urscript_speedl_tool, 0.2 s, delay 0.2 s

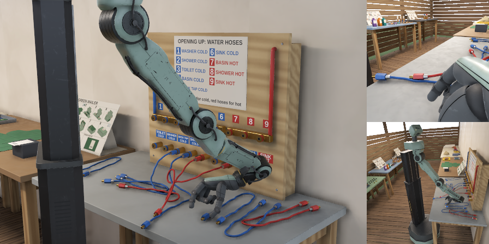R 66 649 1594, -47 77 -44, -82 -19 55, 46, tips 20 10 148, 19 99 149, 8 52 89, -14 48 80. Base. Camera 683, 0 20 98, 100 1 0

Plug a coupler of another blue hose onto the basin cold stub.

speedl(in_tool([-0.015, 0.044, 0.010, -0.07, -0.10, 0.14]), a=5)
rq_move(151)
set_thumb([-0.005, -0.003, 0.001])
set_index([0.000, 0.000, 0.000])
set_middle([0.000, 0.000, 0.000])
set_ring([0.000, 0.000, 0.000])
set_base([0.000, 0.000, 0.00])
